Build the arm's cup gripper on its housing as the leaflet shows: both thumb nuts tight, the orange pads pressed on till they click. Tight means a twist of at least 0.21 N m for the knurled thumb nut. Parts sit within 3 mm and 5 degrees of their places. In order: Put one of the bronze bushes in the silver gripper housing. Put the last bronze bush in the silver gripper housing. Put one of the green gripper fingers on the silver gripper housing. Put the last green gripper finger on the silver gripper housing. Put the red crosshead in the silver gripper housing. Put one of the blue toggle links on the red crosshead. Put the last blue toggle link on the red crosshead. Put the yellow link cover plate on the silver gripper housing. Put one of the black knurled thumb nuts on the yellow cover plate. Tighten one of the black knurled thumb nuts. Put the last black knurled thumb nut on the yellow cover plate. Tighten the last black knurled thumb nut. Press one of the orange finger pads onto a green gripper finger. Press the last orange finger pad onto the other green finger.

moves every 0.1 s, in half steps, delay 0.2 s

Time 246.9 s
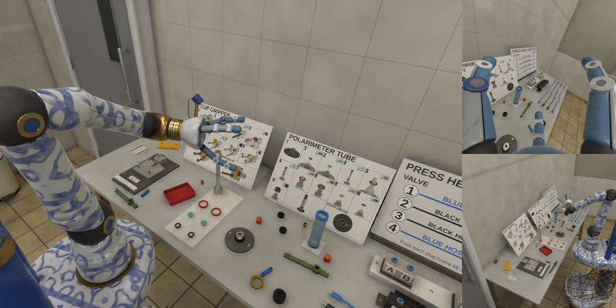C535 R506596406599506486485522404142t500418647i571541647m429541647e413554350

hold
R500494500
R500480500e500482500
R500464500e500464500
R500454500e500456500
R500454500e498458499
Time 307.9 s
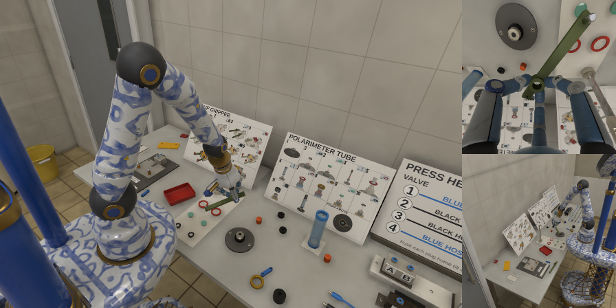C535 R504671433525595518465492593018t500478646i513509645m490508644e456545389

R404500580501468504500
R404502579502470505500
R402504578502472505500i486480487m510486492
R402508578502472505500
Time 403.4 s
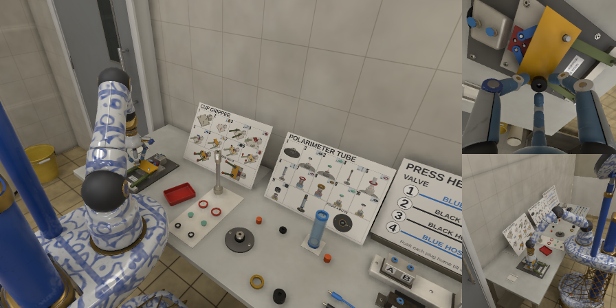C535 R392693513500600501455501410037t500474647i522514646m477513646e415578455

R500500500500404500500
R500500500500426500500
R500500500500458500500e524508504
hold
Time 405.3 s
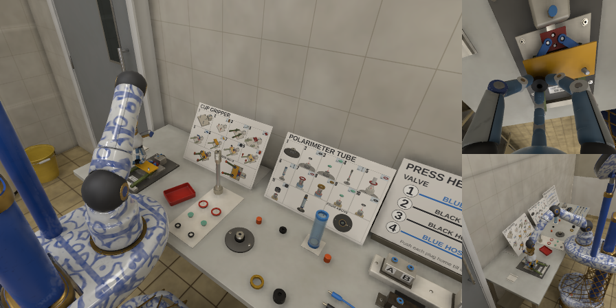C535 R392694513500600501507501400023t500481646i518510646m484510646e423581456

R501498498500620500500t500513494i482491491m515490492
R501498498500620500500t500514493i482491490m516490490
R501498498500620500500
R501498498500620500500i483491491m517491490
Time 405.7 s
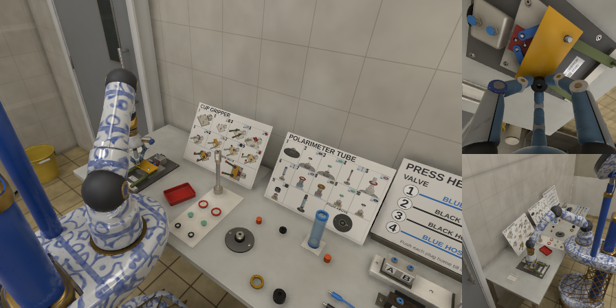C535 R393694513500600501423501436022t500481646i517509646m484509646e415578455

R499498497500620500500
R498498499500620500500
R498498499500620500500e455500490
R499498497500620500500
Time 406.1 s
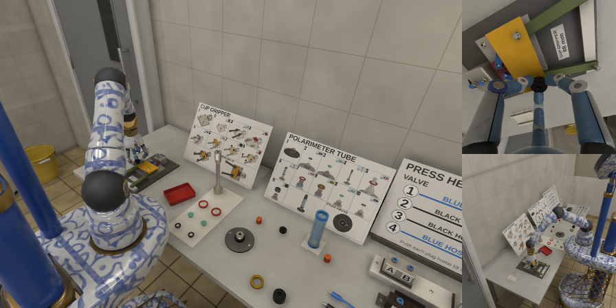C535 R393694513500600501402500520022t500481646i516510646m484509646e407578453

R499498497500620500500
R498498499500620500500
R498498499502620501500
R498498499502618501500
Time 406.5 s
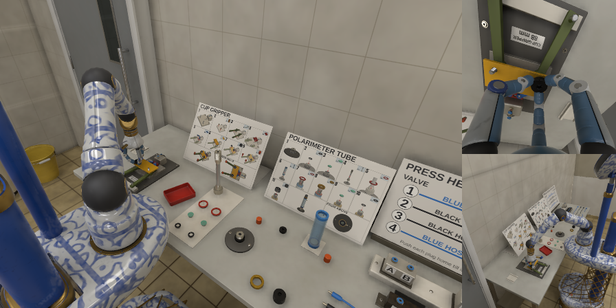C535 R393694513500600501455500589022t500482646i516510646m484509646e398578451

R498498499502618501500
R498498499500620500500e457512489
R498498499500620500500
R500498500502620501500
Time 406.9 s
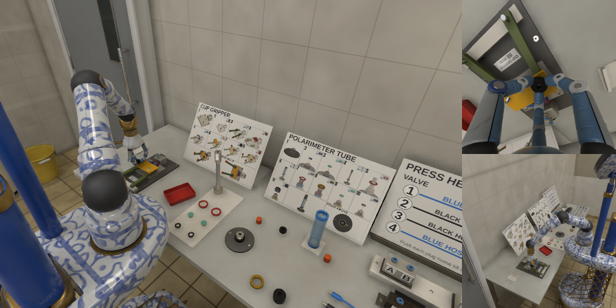C535 R392694513500600501541499591022t500482646i516510646m484509646e390580449

R500498500502620501500
R500498500502620501500
R500498500502620501500
R500498500500618500500e462522489
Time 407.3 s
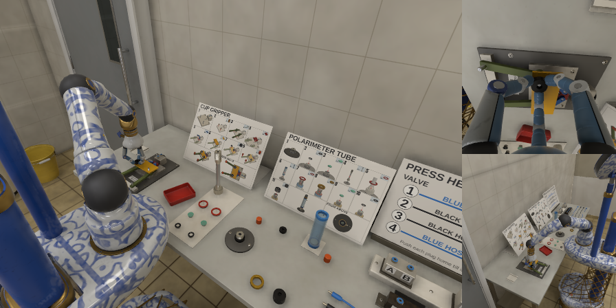C535 R392694513500600501593500536022t500482646i517510646m484509646e385582448

R500498500500618500500
R500498500502620501500
R501498498502620501500
R501498498500620500500e463530489
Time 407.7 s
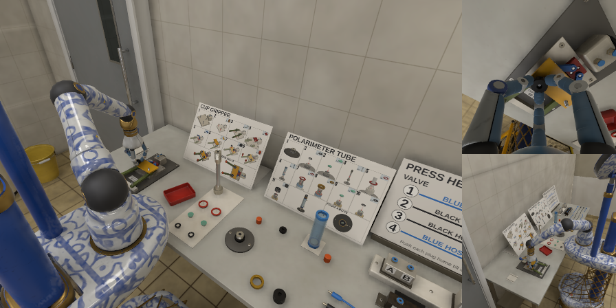C535 R392694513500600501580500441022t500482646i517510646m484509646e376588446

R500498500500616500500
R500498500502600501500
R501498498502578501500i482491490m516489491
R501498498500544500500
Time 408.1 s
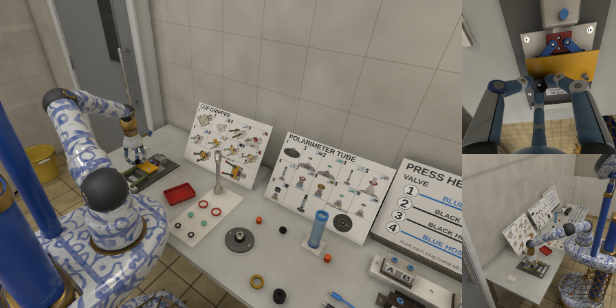C535 R392694513500600501516500401022t500482646i517509646m484509645e371592444

hold
R501498498500502500500
Rt500509496i489494494m511493494
Rt500510496i488493494m512493494
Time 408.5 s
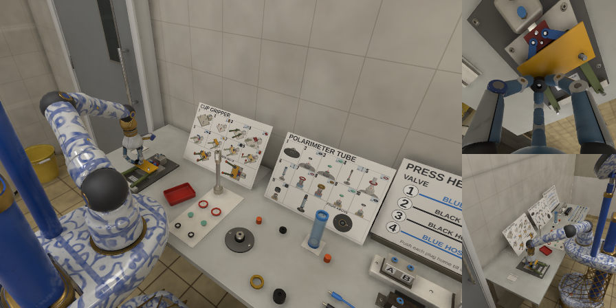C535 R392695513500600501479501402022t500481646i517510646m484508646e369594444

Rt500512495i486492493m514492493
R500498500t500510496i489494494m512494494
hold
Rt500508497i491495496m509495496
R500498500500498500500t500503499i497498499m503498499e494506498
R500498500500496500500t500499500i501500500m499500500
R501498498500488500500t500499500i501500500
R501498498500474500500t500498500i501501500m499501500
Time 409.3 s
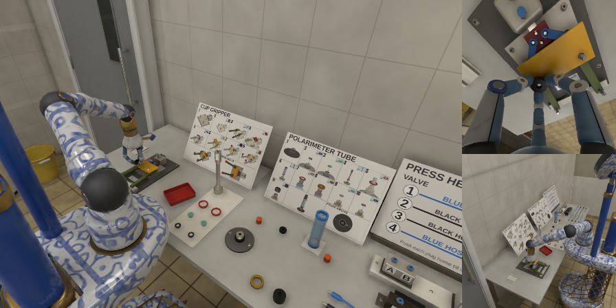C535 R392694513500600501480501402023t500480646i517510646m483509646e369595444

R500500500500438500500t500498500i502501500m498501500
R500500500498404499500t500495500i504502500m496503500
R500498500499388497500i504502500m496503500
R500498500501384498500e521478505
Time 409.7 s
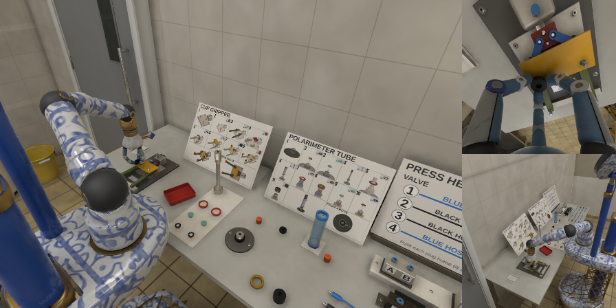C535 R392694513500600501504501400027t500478647i519511646m482509646e370593444

R501500498500382500500m498502500
R501500498498382499500
R502500501498384499500
R500498500498384499500e527482507
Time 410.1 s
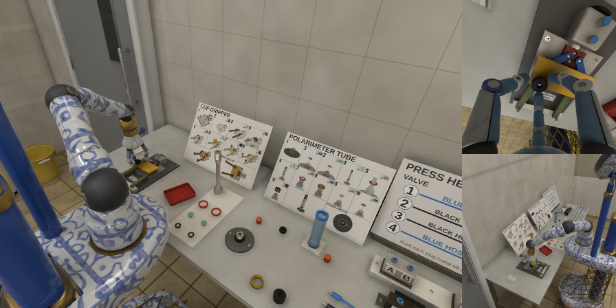C535 R392694512500600501584500446036t500474647i523513646m478512646e377587446

R500498500500384500500
R500498500500384500500
R503500499498384499500
R500500500498382499500
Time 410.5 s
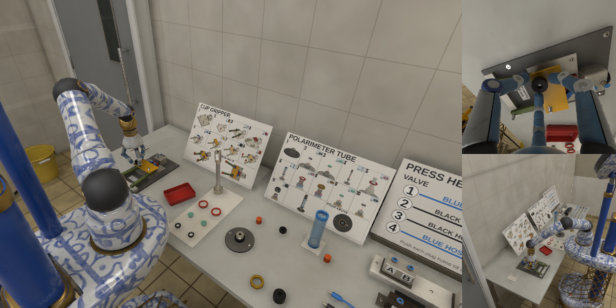C535 R392694513500600501598499519037t500474647i523513646m477513646e381584447

R500500500498382499500e530488506
R500498500500384500500
R501500498498384499500
R500500500498384499500
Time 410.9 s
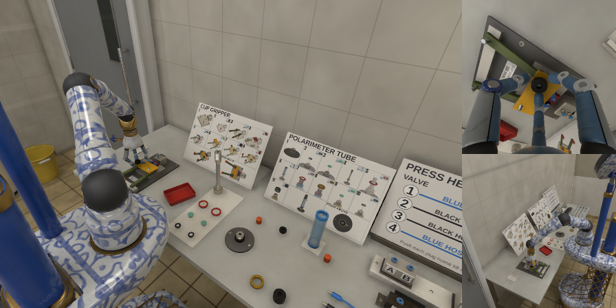C535 R392694513500600501548499588037t500474647i523513646m477513646e389581449

R500498500498384499500
R500498500500384500500
R500500500500384500500e533496508
R500500500498384499500
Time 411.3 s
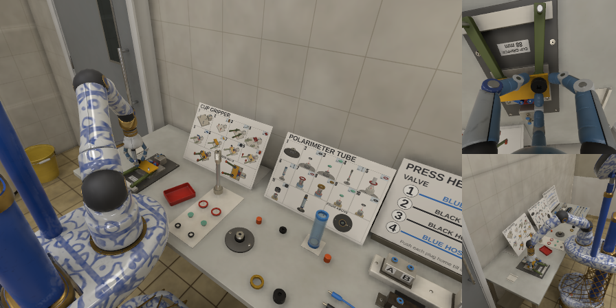C535 R392694513501600501464499593037t500474647i523513646m477513646e397578451

R500500500498384499500
R502498501498384499500
R500498500500384500500
R498500499500384500500e532502507
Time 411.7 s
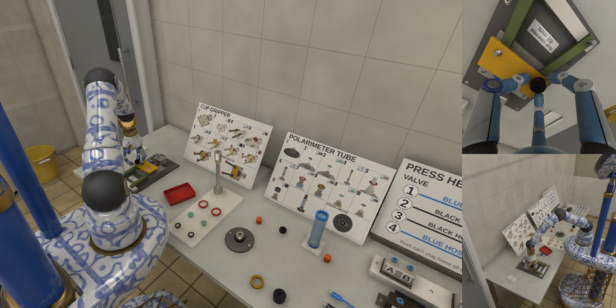C535 R392694513501600501403500522037t500474647i523513647m477513646e406578453

R500500500500384500500
R501500498498384499500
R501500498498384499500
R500500500500384500500
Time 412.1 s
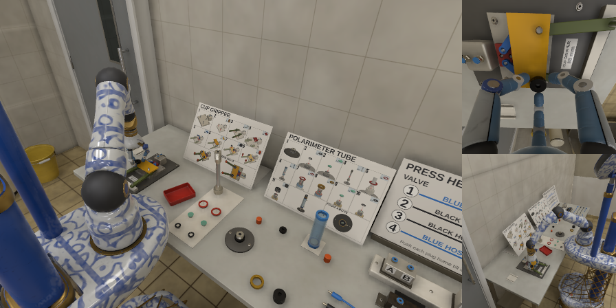C535 R392694513501600501420501440037t500474647i523513647m477513646e414579455

R500500500499384502500e533508508
R500500500499386502500
R500498500500402500500
R501500498500426500500e536514506
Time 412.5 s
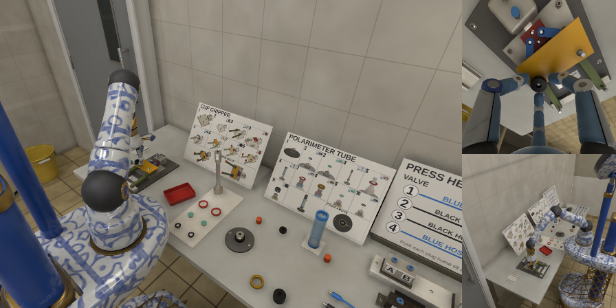C535 R392694513500600501484501401037t500474647i523513647m477513646e420580456

R500500500500458500500
hold
hold
hold
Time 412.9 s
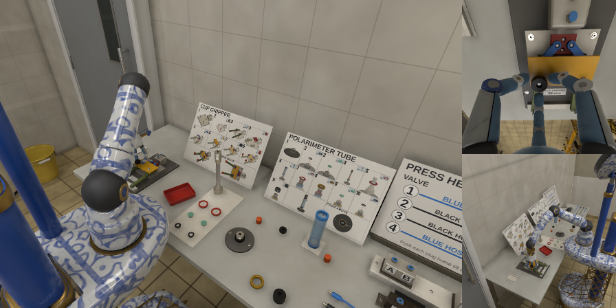C535 R392694513500600501539501408037t500474647i523513647m477513646e426582457

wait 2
Rt500503500i498499500m502499500
R501500498500502500500t500506500i496498500m507496500
Ri496498500m504498500
R500498500500502500500t500506500i496498500m504498500
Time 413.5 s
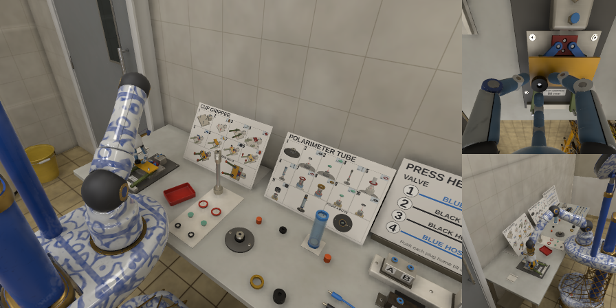C535 R392694513500600501539501408035t500475647i522513646m478513646e426582457

R500498500500506500500t500505500i496498500m504498500
R500500500500512500500t500500499i496497500
R501500498500528500500t500504498i495497498m504498499
R501500498500550500500t500510495i488493494m509494495
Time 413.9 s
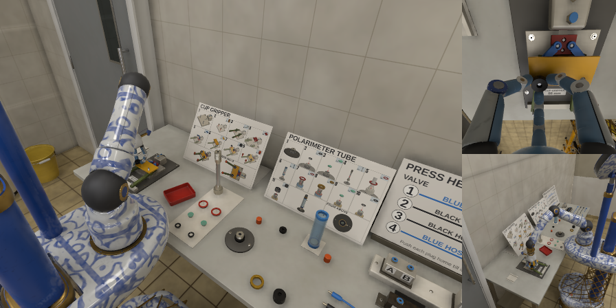C535 R392694513500600501535501406025t500480648i519511647m483510646e426582457

R500500500500578500500t500515493i484492490m514492491
R500500500500602500500t500513494i486494492m511493493
R500498500500612500500t500514494i485493492m513492492
R501498498500612500500t500515493i483492491m514491491
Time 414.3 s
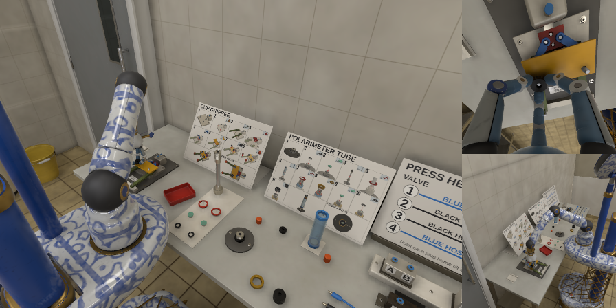C535 R392694513500600501501501400022t500480646i517509646m485509646e423581457

R501498498500612500500t500516493i483491491m515491491
R499498497500614500500m516491491
R499498497500614500500
R499498497500614500500
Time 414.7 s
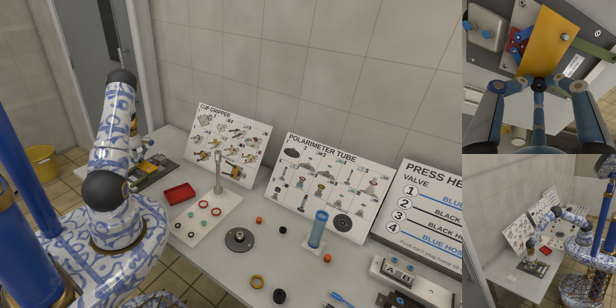C535 R392694513500600501426501432022t500481646i517510646m484509645e416579455

R499498497500612500500
R499498497500612500500
R499498497500614500500e457498489
R499496497500614500500
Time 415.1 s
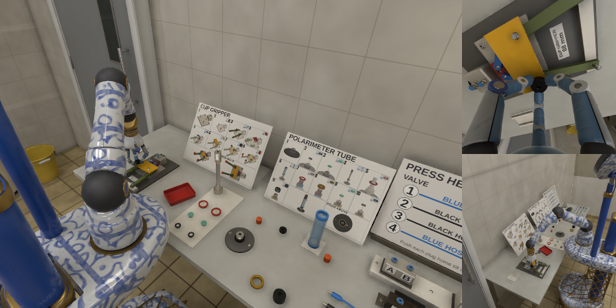C535 R393694513500600501401500510022t500481646i516510646m484509645e409578454

R499496497500612500500
R499498497500612500500
R496498499502614501500
R498498499502614501500t500514493i484489491m516489490
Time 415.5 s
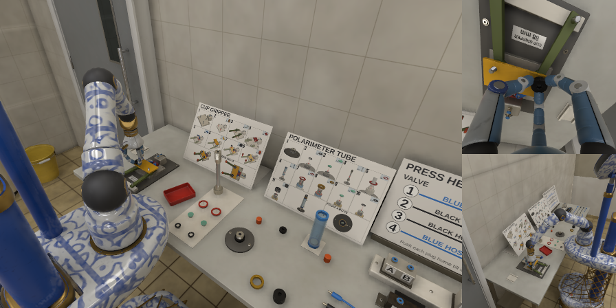C535 R393694513500600501450500587022t500482646i516510646m484509646e399578452

R498496499502612501500
R498496499502612501500
R498498499502614501500e459510490
R498496499500614500500
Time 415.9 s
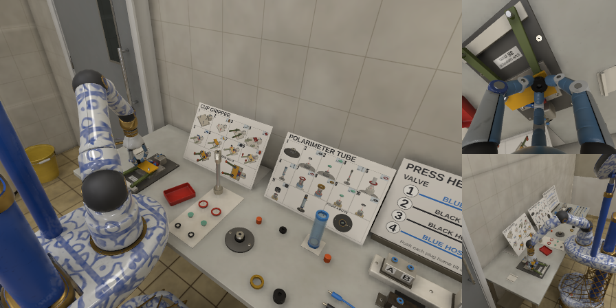C535 R392694513500600501522499598022t500482646i516510646m484509646e394579450

R498496499500612500500
R500496500502612501500
R500496500502614501500
R500496500502614501500
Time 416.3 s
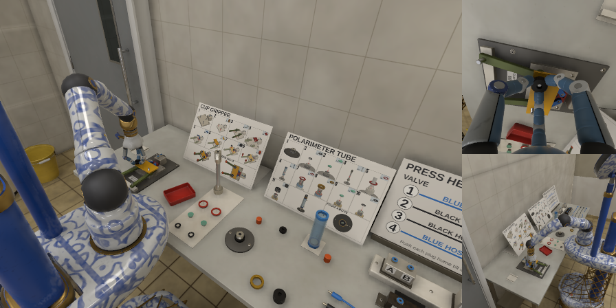C535 R392695513501600500588499548022t500482646i517510646m484509646e386582449

R500496500502612501500e463520489
R500496500502612501500
R500496500500614500500
R500496500500614500500
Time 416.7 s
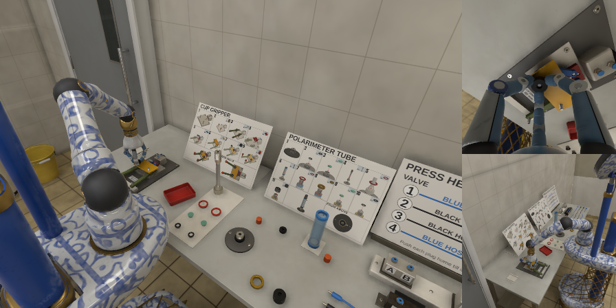C535 R392695513500600501590500457022t500482646i517510646m484509646e378587446

R500496500502612501500
R500496500502610501500
R501496498500594500500
R501496498500572500500e479518493
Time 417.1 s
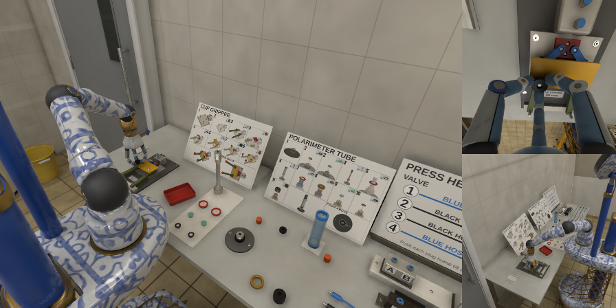C535 R392695513500600501538501407022t500482646i517510646m484509646e374590445

R501496498500542500500
Rt500512495i485492492m513491493
Rt500510496i488493494m510492495
hold
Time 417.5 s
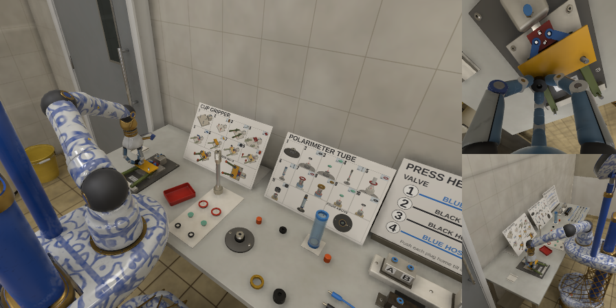C535 R392695513500600501484501401022t500481646i517510646m485509645e370593444

Ri488493494m510492494
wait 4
R501494498
R501492498
Rt500512494i487493493m511493493
Rt500513493i485492492m513492492
Rt500515493i484491491m515490491
Rt500512495i487492493m512492493
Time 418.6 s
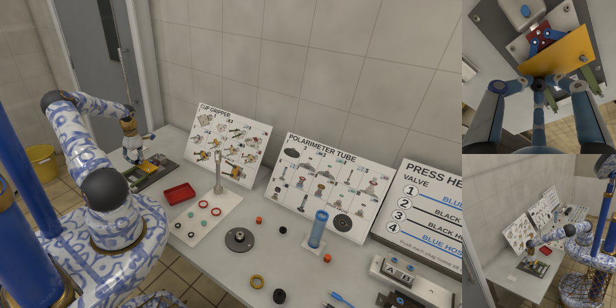C535 R392695513500600501484501401022t500481646i517510646m484509646e370593444

Rt500504499i496497498m504497498
R501494498500496500500t500499500i501500500m499500500
R501494498500488500500t500499500i501501500m499501500
R501496498500474500500t500498500i502501500m498501500
R501498498500440500500t500498500i502501500m498501500
R501500498500404500500t500495499i504503500m496503500
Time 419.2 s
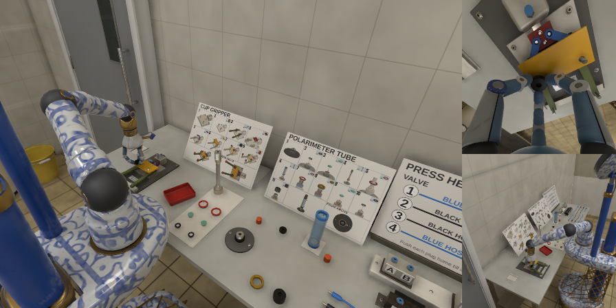C535 R392694512500600501493501400026t500478647i519511646m482509646e371592444

R500500500501388498500t500495499i503502500m496503500
R502500501499384497500t500497499i503502500
R500498500498384499500t500499500e525482507
R500498500498384499500
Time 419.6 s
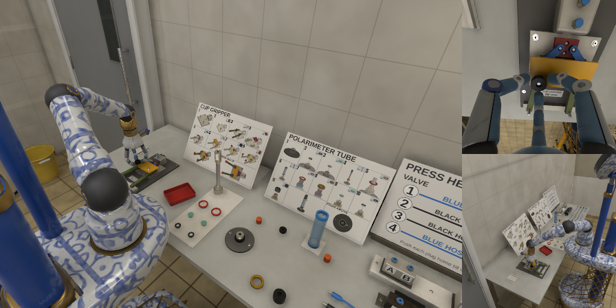C535 R392694512500600501557501418035t500474646i522513646m479512646e374588445

R501500498500384500500
R500500500500384500500
R502498501498384499500
R500498500498384499500
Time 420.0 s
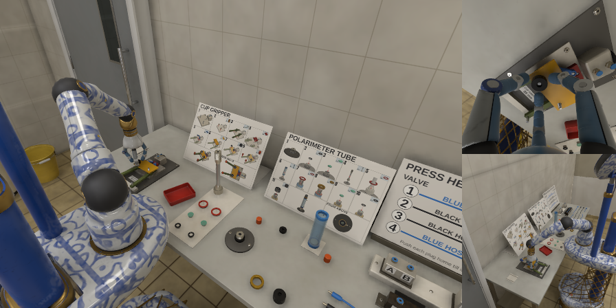C535 R392694512500600501600500501037t500473647i523513646m478513646e382583447

R500500500500384500500e529486508
R500498500500384500500
R501500498498384499500
R503500499498386499500
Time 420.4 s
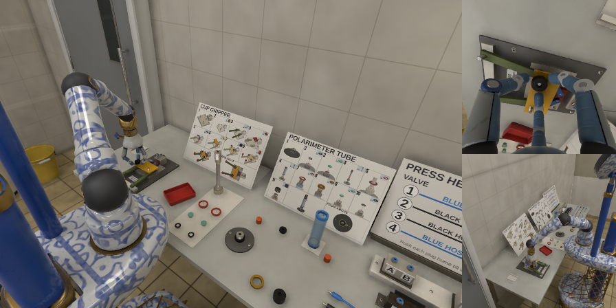C535 R392694513500600501572499569037t500473647i523513646m478513646e387581448

R500498500498386499500
R500498500498384499500
R500500500500384500500
R500500500500384500500e532496507
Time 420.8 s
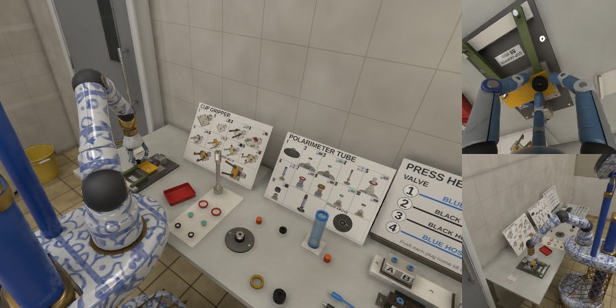C535 R392694512501600501494499600037t500473647i523513646m478513646e395578450

R500498500498384499500
R500498500498384499500
R500500500498386499500
R501500498500386500500
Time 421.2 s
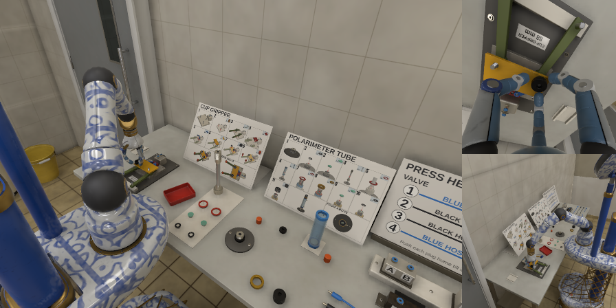C535 R392694513501600501420500560037t500473647i523513646m478513646e402577452

R500500500500384500500
R500500500498384499500
R500500500498384499500e532506507
R500500500499384502500
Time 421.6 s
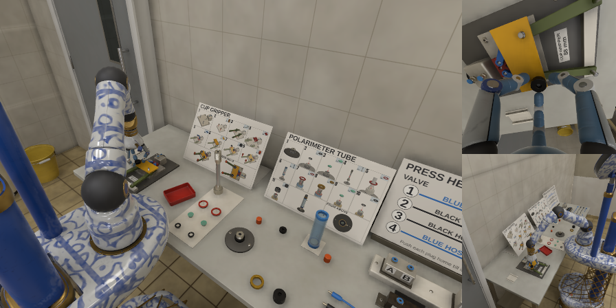C535 R393694513501600501402501478037t500473647i523513646m478513646e411577454

R501500498500384500500
R501500498500386500500
R498498499500386500500
R500498500500388500500
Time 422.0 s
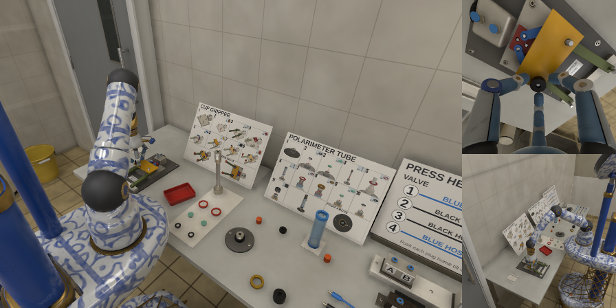C535 R393694513501600501454501411037t500473647i523513646m478513646e418579455

R500500500500404500500e524510504
R500500500500426500500
R500498500500458500500
Re514506503
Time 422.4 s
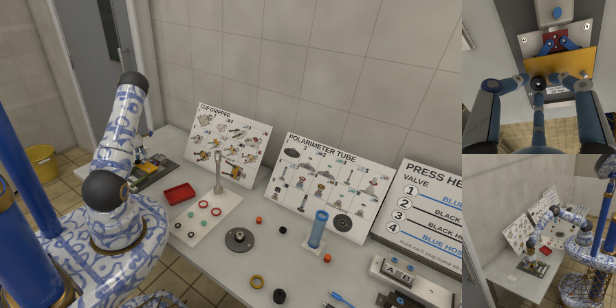C535 R393694513500600501527501404037t500473647i523513646m478513646e425581457

R500500500500498500500
hold
hold
hold
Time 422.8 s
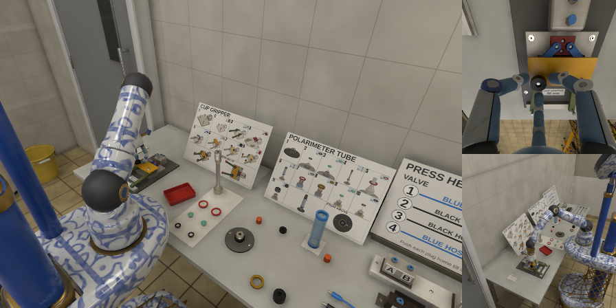C535 R393693513501600501539501408037t500473647i523513646m478513646e428583457

hold
hold
hold
R500502500
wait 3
Rt500505500i496498500m504498500
